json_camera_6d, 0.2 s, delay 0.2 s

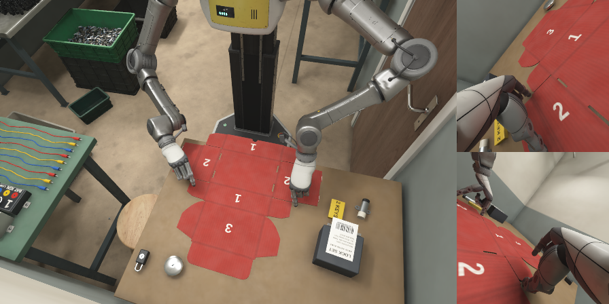R -138 100 1043, 35 87 36, 33 24 -91, 33, tips 13 18 134, 16 86 135, 7 47 80, -11 43 72. L 253 128 1009, 28 45 85, 32 -88 35, 73, tips 9 10 133, 15 -112 134, 7 -47 80, -11 -43 72. Base. Camera 1808, -7 -53 -84
{"right": {"position": [-0.138, 0.100, 1.043], "rotation": [0.874, -0.439, 0.206, 0.335, 0.240, -0.911], "gripper": 0.033, "thumb": [0.013, 0.018, 0.134], "index": [0.016, 0.086, 0.135], "middle": [0.007, 0.047, 0.080], "ring": [-0.011, 0.043, 0.072]}, "left": {"position": [0.253, 0.128, 1.009], "rotation": [-0.902, -0.175, 0.394, 0.325, -0.877, 0.354], "gripper": 0.073, "thumb": [0.009, 0.010, 0.133], "index": [0.015, -0.112, 0.134], "middle": [0.007, -0.047, 0.080], "ring": [-0.011, -0.043, 0.072]}, "base": [0.000, 0.000, 0.000]}

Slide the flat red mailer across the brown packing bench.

{"right": {"position": [-0.154, 0.073, 1.063], "rotation": [0.820, -0.512, 0.255, 0.405, 0.205, -0.891], "gripper": 0.037, "thumb": [0.012, 0.014, 0.134], "index": [0.016, 0.086, 0.135], "middle": [0.007, 0.047, 0.080], "ring": [-0.010, 0.043, 0.071]}, "left": {"position": [0.228, 0.101, 1.030], "rotation": [-0.902, -0.177, 0.395, 0.326, -0.879, 0.349], "gripper": 0.074, "thumb": [0.009, 0.010, 0.133], "index": [0.016, -0.112, 0.135], "middle": [0.007, -0.047, 0.080], "ring": [-0.011, -0.043, 0.072]}, "base": [0.000, 0.000, 0.000]}
